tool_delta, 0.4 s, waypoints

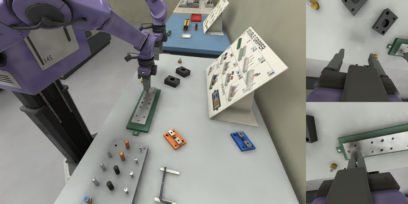R -31 411 551, 0 100 0, -24 0 -97, 8. L 28 349 772, 0 100 0, -27 0 -96, 76. Base. Camera 471, 0 68 73, 100 0 0

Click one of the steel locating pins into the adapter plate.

R499500510500500500492 L501500500 B500500500
